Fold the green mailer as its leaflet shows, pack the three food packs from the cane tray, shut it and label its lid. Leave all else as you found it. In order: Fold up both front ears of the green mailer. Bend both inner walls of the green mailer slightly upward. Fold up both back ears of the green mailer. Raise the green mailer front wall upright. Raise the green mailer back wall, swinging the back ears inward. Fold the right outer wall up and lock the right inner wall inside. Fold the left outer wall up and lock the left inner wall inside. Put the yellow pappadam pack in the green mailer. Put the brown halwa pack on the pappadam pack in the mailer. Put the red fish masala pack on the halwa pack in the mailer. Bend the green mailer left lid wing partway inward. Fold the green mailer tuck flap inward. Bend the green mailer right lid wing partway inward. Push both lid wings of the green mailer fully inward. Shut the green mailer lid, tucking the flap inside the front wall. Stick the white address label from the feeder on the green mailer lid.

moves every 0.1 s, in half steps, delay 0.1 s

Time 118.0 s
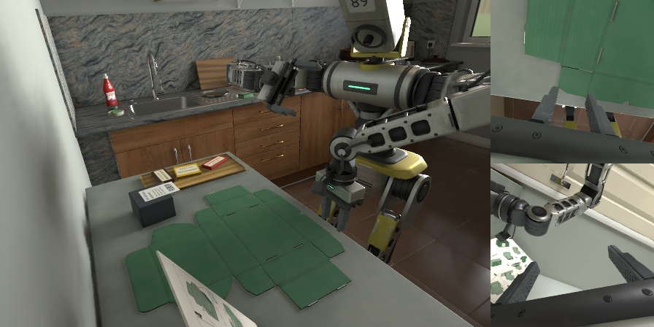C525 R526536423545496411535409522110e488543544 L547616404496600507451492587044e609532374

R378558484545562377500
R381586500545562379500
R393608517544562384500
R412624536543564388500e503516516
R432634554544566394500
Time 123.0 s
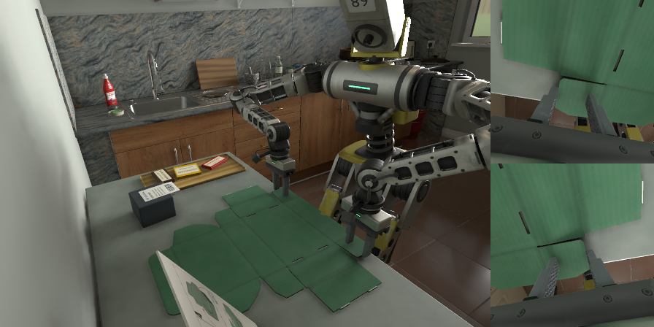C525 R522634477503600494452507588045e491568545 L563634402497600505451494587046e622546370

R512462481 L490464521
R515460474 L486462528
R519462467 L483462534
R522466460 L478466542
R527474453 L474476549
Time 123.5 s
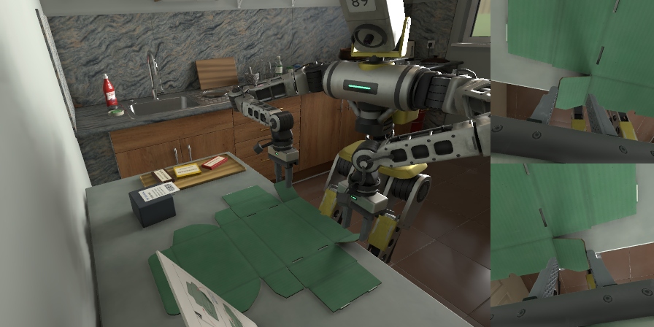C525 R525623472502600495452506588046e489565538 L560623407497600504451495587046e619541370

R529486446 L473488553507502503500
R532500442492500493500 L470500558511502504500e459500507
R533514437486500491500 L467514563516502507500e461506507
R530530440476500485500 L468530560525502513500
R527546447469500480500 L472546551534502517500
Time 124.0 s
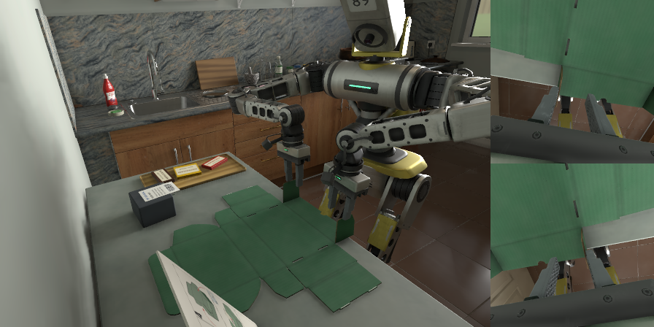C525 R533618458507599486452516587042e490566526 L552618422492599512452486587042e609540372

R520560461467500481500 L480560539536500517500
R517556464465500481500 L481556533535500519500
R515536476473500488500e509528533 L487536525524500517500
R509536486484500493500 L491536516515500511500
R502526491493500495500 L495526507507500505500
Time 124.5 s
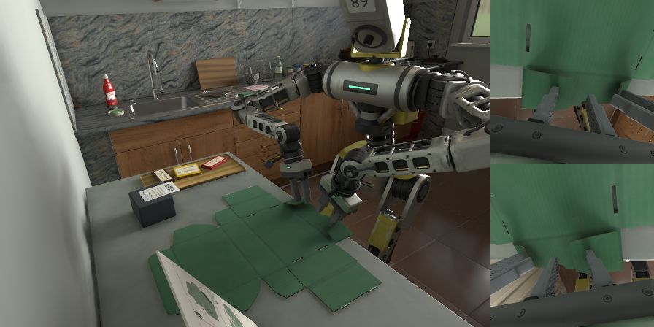C525 R537631450520591464456541580044e493577533 L548631429480591536456459580044e613553371

hold
R500504498498500500500
hold
hold
R498500500502500500500 L500500500500502498500
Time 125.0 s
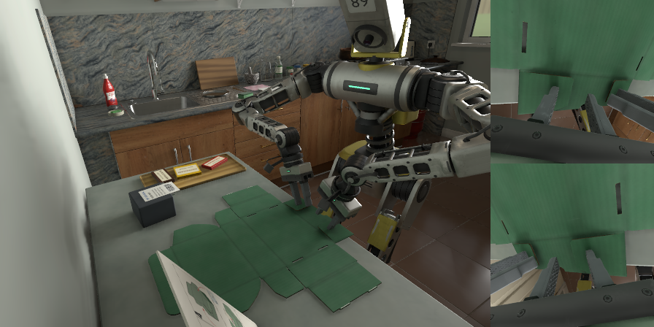C525 R537632450520591463456542579044e493577534 L548632429479591536456458579044e614553371

R494478510511500506500 L506478490490500494500
R486452521523500511500 L513452477479500488500
R476446540533500519500 L522446460467500481500e484440503
R469456556540500522500 L529456444460500478500e481438506
R460462562533500517500 L531462436467500483500
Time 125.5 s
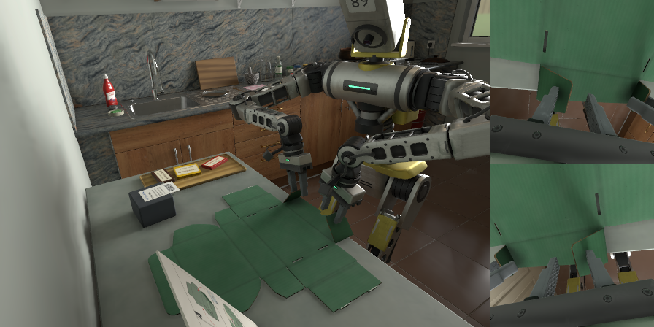C525 R532622458509598484453518586044e490568528 L553622421491598515452482586044e611542372

R454466561519500510500 L528466430481500490500
R441472558509500504500 L519472418492500493500
R426482555 L508482408
R411496552e503472589 L496496398
R404510548 L488510392
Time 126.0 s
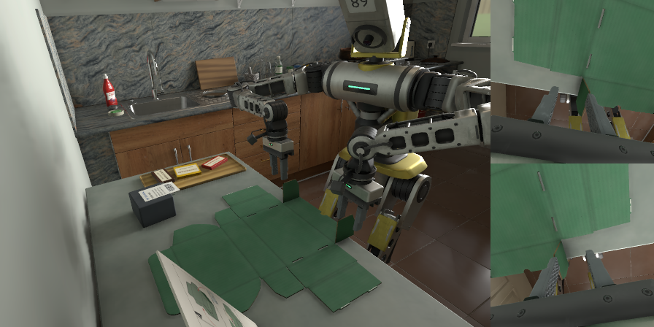C525 R515616473504600493452508587044e489560545 L556616398496600507452492587044e623539370

R399518545 L486518390
R399524543 L483524393e496512499
R405540533 L476540403e480512500
R418556520 L472554420
R450542507 L479540453
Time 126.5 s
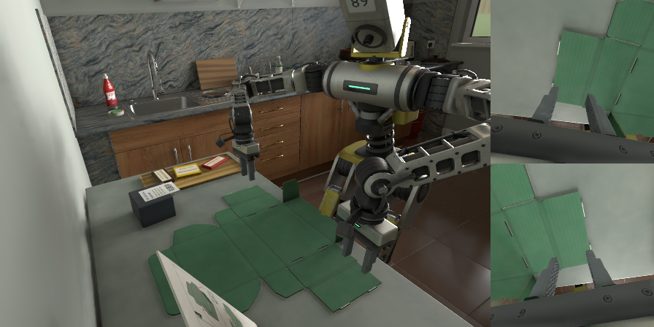C525 R490625483505600493452508588044e492560558 L551625372497600507452492587044e620544370

R482514502 L490514484
hold
hold
hold
hold
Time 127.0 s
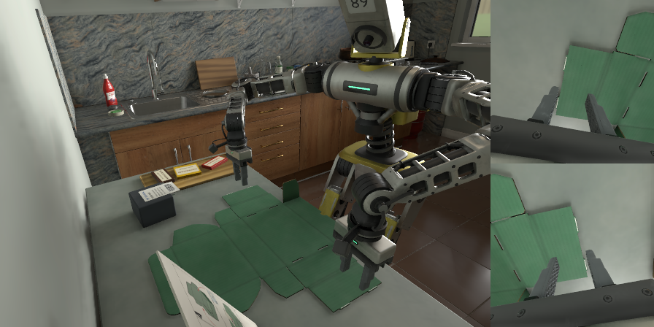C525 R487627483504600493452508588044e492561558 L550627370496600507452492587044e618545370

R498528498 L498528500
R497554497 L498554498
R498554498500498500500 L498554500
R500534498 L498534500
R503516495 L497516505
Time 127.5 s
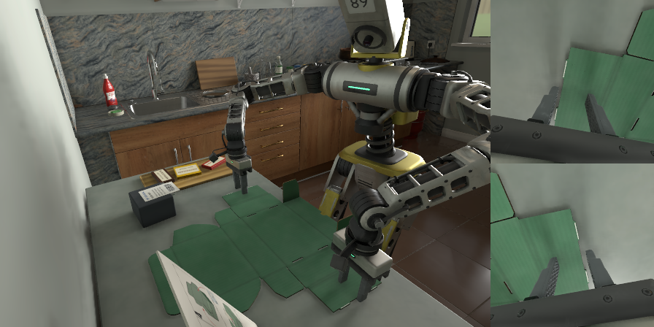C525 R487636482504600493452508587044e492565556 L549636370496600507452492587044e616549370

R504506491 L495506507
R508504488 L492502512
R509502484 L493500514
R508494488 L494494510
R506486490 L497486507
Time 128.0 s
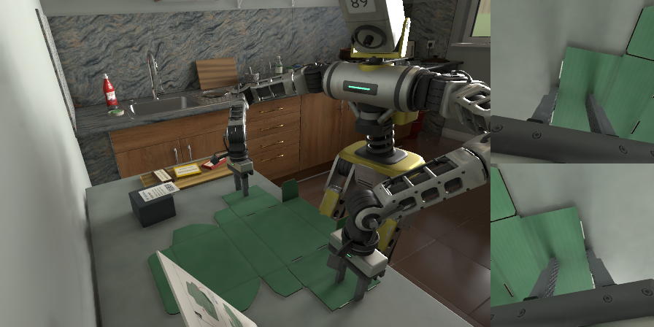C525 R488637481503600494452507587045e492565554 L548637371497600506451493587045e615549371

R506476490 L496476509
R508472488 L494472511
R509468484 L491470514
R510466479e494484491 L488468519e498480498
R515464474 L485464526
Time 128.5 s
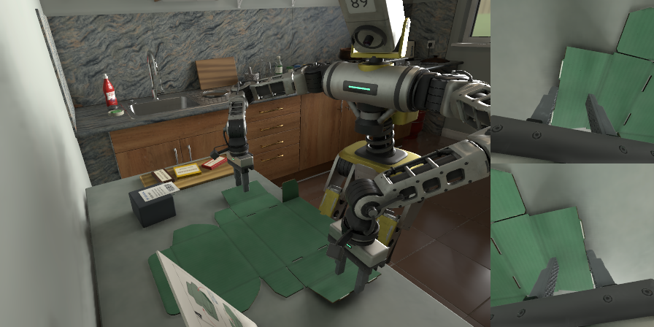C525 R488630480503600495452506587046e491562554 L548630373497600506451494587046e615546371

R517464467 L483466533
R522468460 L478470540
R527474455 L475478544
R528486451 L474490549
R525496456 L475498544
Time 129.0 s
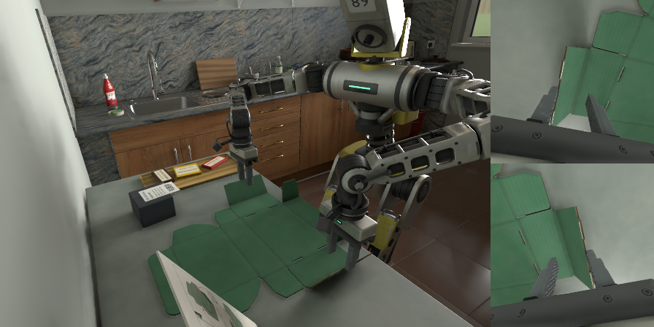C525 R493620472503600495452506587045e489560546 L543620381497600505451494587045e612542371

R502498483 L488498511
R475496508 L494496475
R454494488 L466494467
R446492452 L432492478e438502516
R442496431 L411496487e420504526
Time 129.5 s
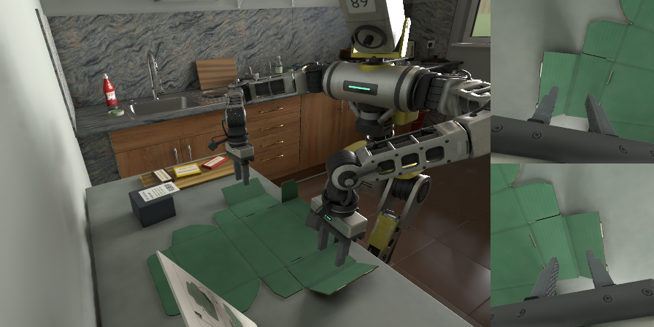C525 R486619466504600493452508587044e488560541 L535618378497600507452492587044e605542373

R441504429 L412506489e417512533
R448528442 L424528488
R456546459 L441546484
R475538479 L469538488
R492514493
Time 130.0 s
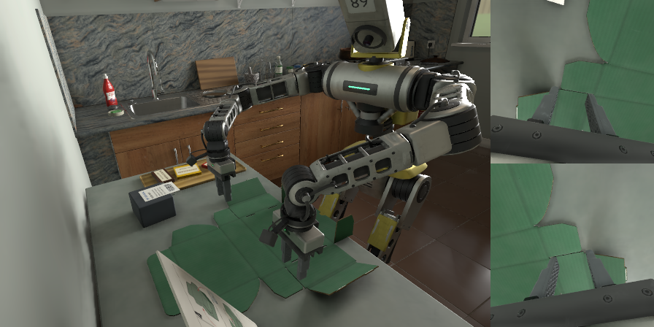C525 R474626452505600493452508587044e489563526 L517626375497600507452492587044e587549381

L500500498
hold
hold
R499532496 L502530498
R498558492e507520484 L501558494500498500500
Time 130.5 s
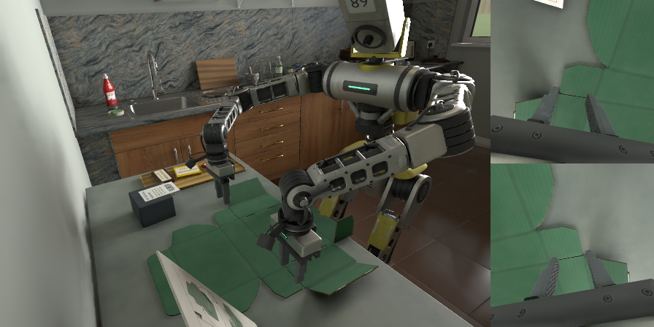C525 R474628452504600493452508587044e489564526 L517628374496600507452492587044e587551382

R498560492e507518484 L501560494
R499540494 L499540496
R503522495 L499520504
R504506491 L494506510
R507504486 L492502512
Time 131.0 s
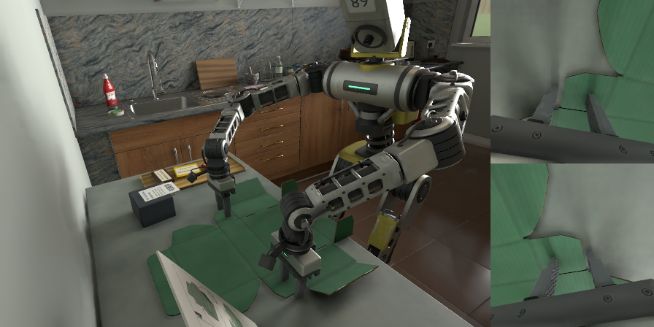C525 R473637451503600494452507587044e490567522 L517637374496600507451492587044e585556383

R509502484 L492500510
R508494488 L495492507
R506484490 L495484507
R506472489 L494474510
R507466486 L493468514
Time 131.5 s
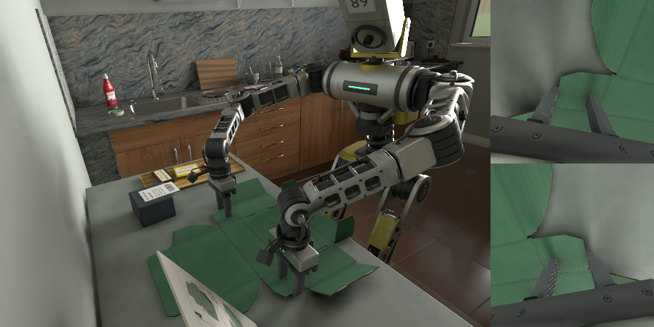C525 R474634449503600494452507587045e490566521 L516634375497600506451493587045e585555383

R512462481 L490464519
R515460476 L487462523e496474501
R520460469 L483462533
R524464460 L478464540
R528472453 L473474547
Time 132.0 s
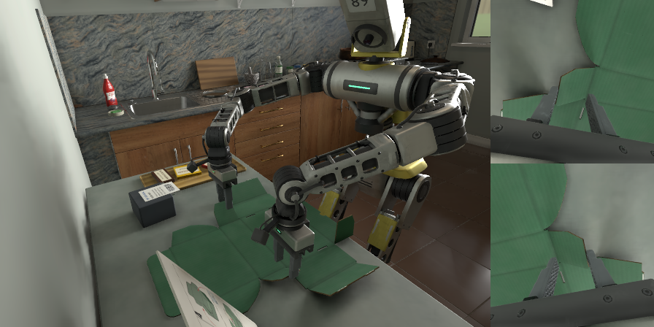C525 R477624445503600495452506587046e490562518 L513624380497600505451494587045e584548384

R532484448495498497500 L471486554
R534498441493498495500 L468500558507502505500
R536514439488498492500 L466514561513502505500
R534530441479498486500 L468530558523502511500
R530546448471500480500 L471546554532502515500e504538499
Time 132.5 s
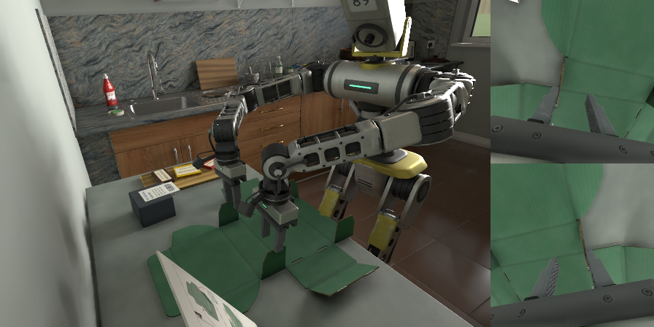C525 R485618431506599486451515586043e493562509 L505618394492599512452485586043e579548387

R524562460469500478500 L478560542536500517500
R517566467469500480500 L484566530534500515500
R514538472473500488500 L485540526524500515500
R509534484482500492500 L491536516515500511500
R505526493 L495526507
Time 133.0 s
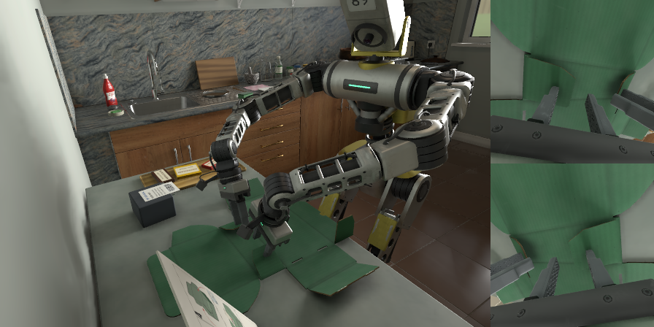C525 R489631423520591464455542579044e495573512 L501631402480591536455459580044e581560387

R502510498 L498510502502500502500
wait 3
R500502500 L498500500
R497484505507500503500 L503482495495500497500
R493462514516500509500 L507462486486500491500
R485452526524500515500e484448491 L514452472475500487500
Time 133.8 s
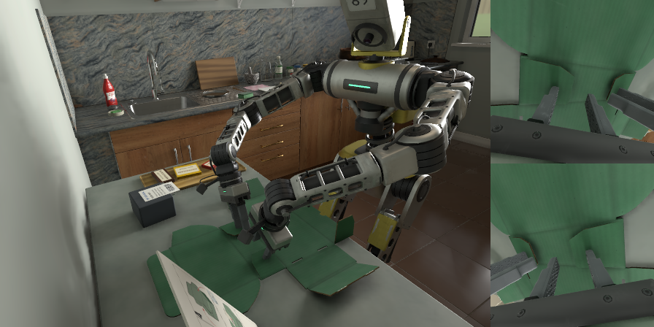C525 R489630423519592466455539580044e494571512 L501630401481592534455461580044e581557387

R480458537531500518500e487448487 L520458463467500483500e492444500
R472472549533500517500 L528472453467500481500e490448502
R472482549530500516500 L528482451471500482500
R481492533519500510500 L517492467481500490500
R492496512507500505500 L506498489
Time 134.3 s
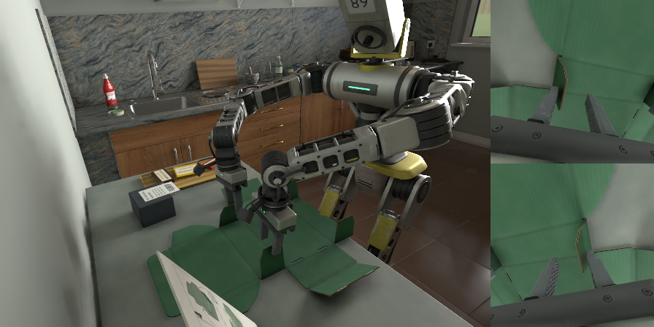C525 R483621434505599491451510587044e492561510 L507621391495600508451491587044e579547387

L502502498
hold
hold
hold
R502502498
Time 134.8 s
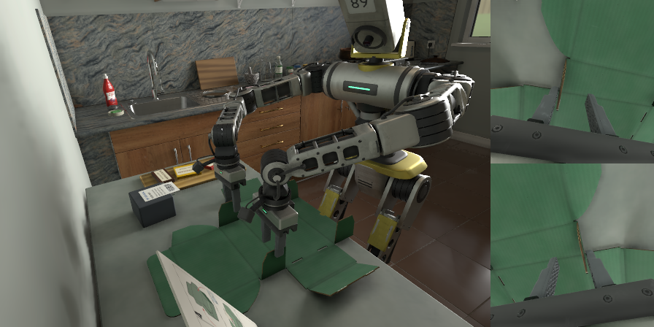C525 R482621435504600493451508587044e492561510 L508621390496600507451492587044e580547387

R502504498
hold
hold
hold
R510472510500492500500 L513468501500508500503
